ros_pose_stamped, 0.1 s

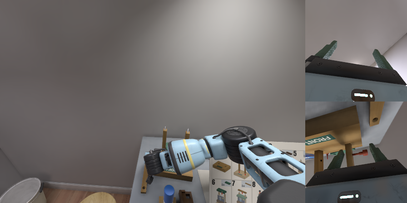R 541 -261 72, 60 -40 -70, 56 83 -1, 78. L 700 308 776, 99 -16 -2, 14 93 -33, 110. Base. Camera 119 -38 655, 81 -36 -46, -41 -91 0
right_pose: {position: {x: 0.5407, y: -0.2611, z: 0.0723}, orientation: {x: 0.267, y: 0.881, z: -0.116, w: 0.373}}
right_gripper: {position: 0.0776}
left_pose: {position: {x: 0.6995, y: 0.3081, z: 0.7760}, orientation: {x: -0.064, y: 0.711, z: -0.173, w: 0.678}}
left_gripper: {position: 0.1100}
base: {forward: 0.0000, left: 0.0000, turn_left: 0.000}

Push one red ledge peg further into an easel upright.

right_pose: {position: {x: 0.5434, y: -0.2626, z: 0.0685}, orientation: {x: 0.267, y: 0.881, z: -0.115, w: 0.373}}
left_pose: {position: {x: 0.6993, y: 0.3083, z: 0.7762}, orientation: {x: -0.064, y: 0.711, z: -0.173, w: 0.678}}
base: {forward: 0.0000, left: -0.0002, turn_left: 0.000}
